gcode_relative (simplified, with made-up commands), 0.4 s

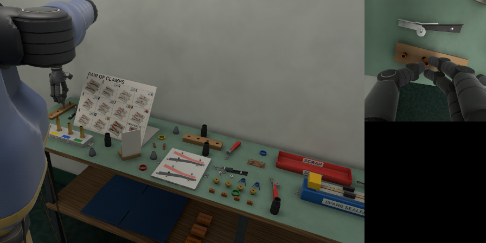R 933 -53 63, -9 -3 -100, -93 36 7, 0, tips 0 -10 176, 15 14 179, -15 7 177. Base. Camera -735 -443 863, 85 -16 -49, -16 -99 6

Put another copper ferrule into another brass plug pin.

G91 G1 X-54.2 Y-13.5 Z31.1 A-0.7 B-2.2 C-1.5 S0.5
